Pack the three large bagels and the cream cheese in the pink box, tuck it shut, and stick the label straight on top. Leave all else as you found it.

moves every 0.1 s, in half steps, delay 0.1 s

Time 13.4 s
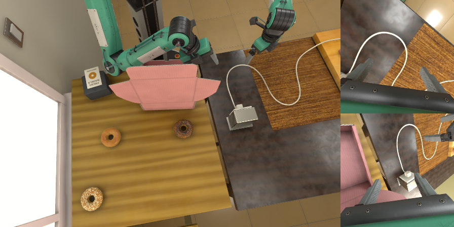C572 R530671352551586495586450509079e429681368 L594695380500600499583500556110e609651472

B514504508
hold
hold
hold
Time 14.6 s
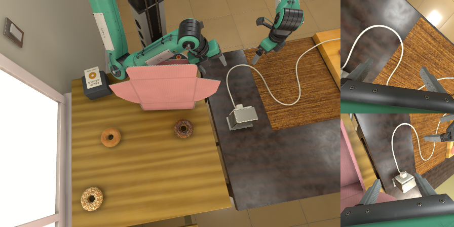C572 R534671351551586496586450510079e434681365 L597694380500600499582500558110e612651471

R454506503508506497505
R418510504513512493500
R389512504517514491504
R377514506521514491500
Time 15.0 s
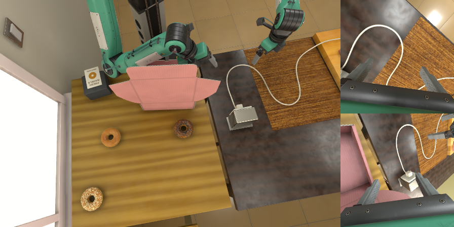C572 R518673351555584500584445499088e418684372 L597695379500600499582500558110e612651471

R377516506521516491504
R377518506521516491500
R379518506522516494503
R377516506522516494500
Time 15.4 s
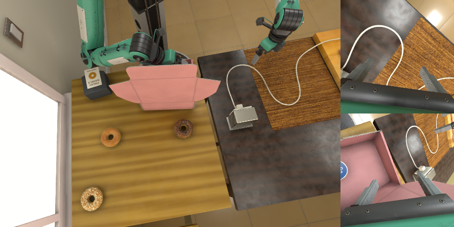C572 R492676353560580506579442481095e391683387 L597695379500600499582500558110e612651471

R377516506520514493504e402476591
R377518504520514495500e415474594
R378520502518514495503e427470593
R376522498514512495500e438466590
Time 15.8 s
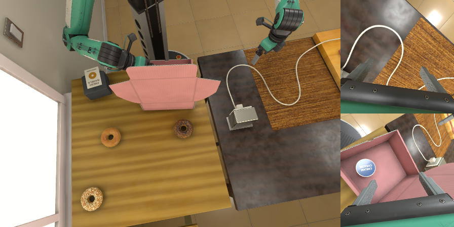C572 R466680353565575511573442464102e371677408 L597695379500600499582500558110e612651471

R376524492512512497504e450468583
R379526484506510498500e463470570
R381528478500508500505e472472558
R384532466490508503500
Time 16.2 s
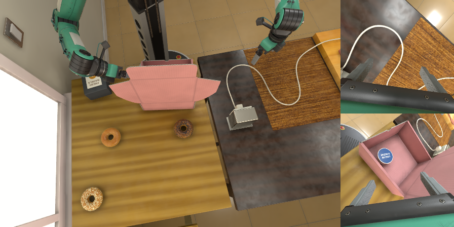C572 R440685350567573510569443456110e362670424 L597694379500600499582500558110e612651471

R389536454480506507500
R398540439467502510500
R409544428455498515500
R426544415442494522500
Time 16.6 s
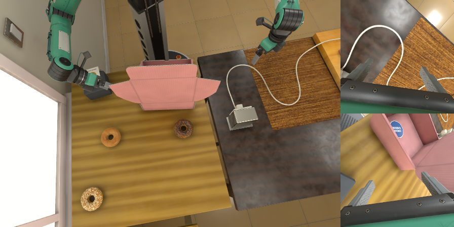C572 R418693337563578491572438469110e360667431 L597695379500600499582500558110e612651471

R444542406436492528500
R457540397436492532500
R465536393440492534500
R470534388448494534500
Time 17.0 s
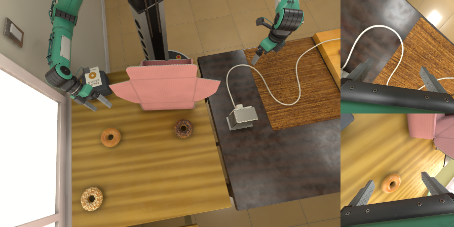C572 R408701315547578459586448500110e363670429 L597695379500600499582500558110e612651471

R472530382454496535500
R474526376462500533500
R481524374472504532500e536528416
R487520375480508529500
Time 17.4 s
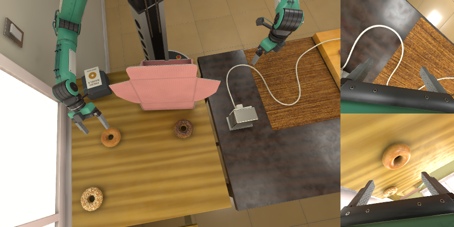C572 R402707289529573438595472512110e368675415 L597694379500600499582500558110e612650471

R491516375488512523500
R493512375497514520500
R496508375501516516500
R498506378503518514500
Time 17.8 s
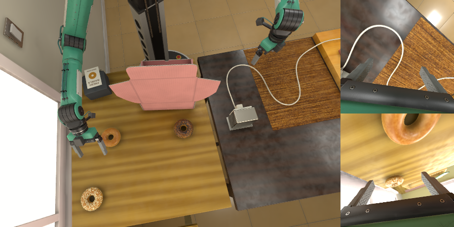C572 R399710262512573433599487504110e376677391 L597695379500600499582500558110e612650471

R500506376503518514500
R502506380503518514500
R502504386503518512500
R502500412501514510500
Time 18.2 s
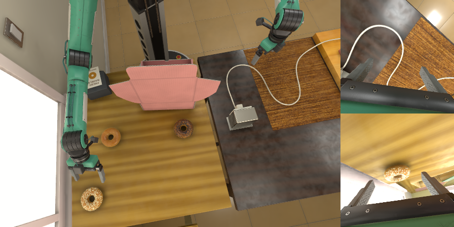C572 R398712236496576435599496490110e390672365 L597695379500600499582500558110e612650471

R504498440501510508500
R504498472
hold
R502496502
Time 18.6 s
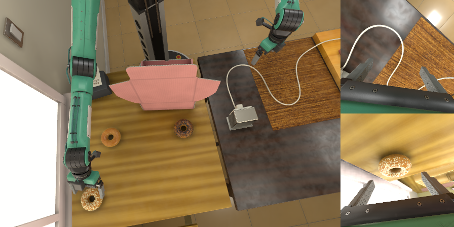C572 R398712228491576436599500485110e396669357 L597695379500600499582500558110e612650471

hold
hold
hold
R504496502
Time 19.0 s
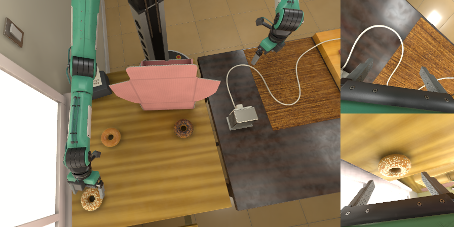C572 R398712228491576435599500485110e396668357 L597695379500600499582500558110e612650471

R506496504
hold
hold
R500498502
R498508498
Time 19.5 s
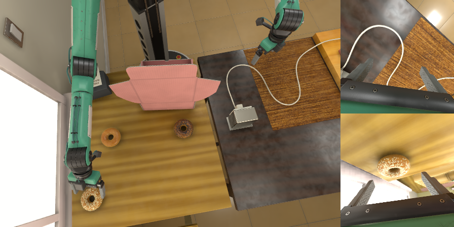C572 R399712228491576435599500485110e396669357 L597695379500600499582500558110e612650471

R496520494
R493538487
R491550479
R494548474
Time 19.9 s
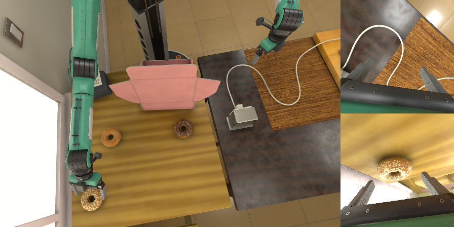C572 R398718225491576435599500485110e400667353 L597694379500600499582500558110e612650471

R496540474
R497526480
R499514490
R500502498
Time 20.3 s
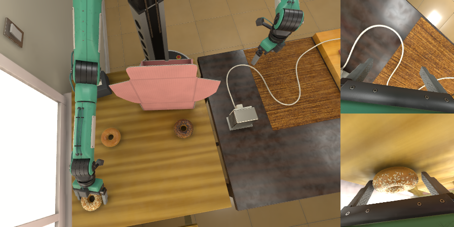C572 R396726219491576435599500485110e405661345 L597695379500600499582500558110e612650471

R500502500500500500460
R500502500500500500460
R500504500500500500468
hold
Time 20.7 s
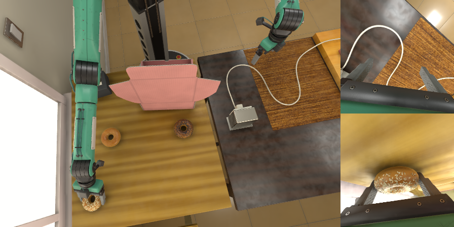C572 R396727219490576435599500485071e406661345 L597695379500600499582500558110e612650471

hold
hold
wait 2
R500488502
R500468506
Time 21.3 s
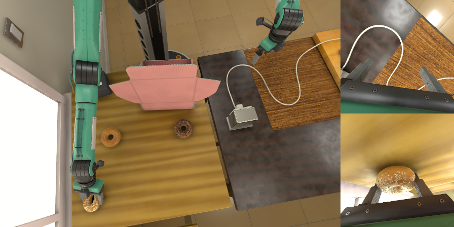C572 R396727219490576435599500485068e406661345 L597695380500600499582500558110e612650471

R497438510
R499422516
R499428514
R501448510
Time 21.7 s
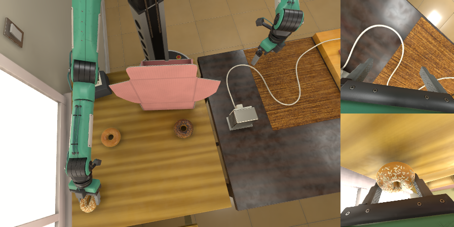C572 R397714221490576435599500485068e400664350 L597694379500600499582500558110e612650471

R502474504
hold
hold
hold
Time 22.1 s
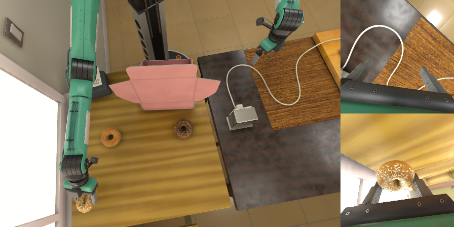C572 R397710221490576436599500485068e399664350 L597695379500600500582500558110e612650471

hold
hold
R500496506
R500496506
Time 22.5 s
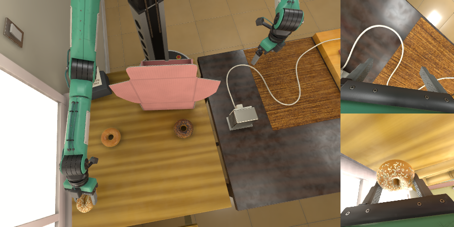C572 R397710221490576435599500485068e399664351 L597694379500600499582500558110e612650471

hold
hold
R502492526500498498500
R506490553502494496500
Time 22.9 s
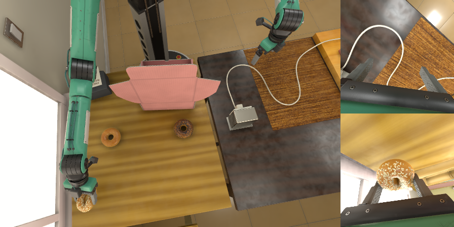C572 R397710222490576435599500485068e397665353 L597695379500600499582500558110e612650471

R512486587506492496500
R516482611508490495500
R517482625511486493500
R519482628511486493500
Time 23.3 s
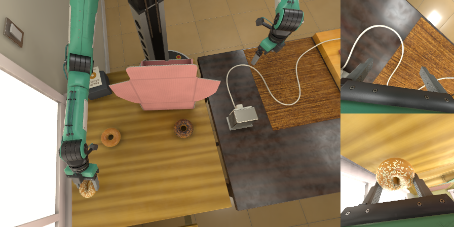C572 R400707241497579439600497492068e386673370 L597694379500600499582500558110e612650471

R521482630511486493500
R521482630511486493500
R521482630511484491500
R521482630511482489500
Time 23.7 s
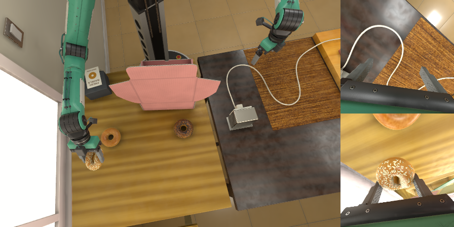C572 R404704269508583445600492502068e376676391 L597695379500600500582500558110e612650471

R521484630511478487500
R521484630509476485500
R521486630509474483500
R523486630509472481500e479492599
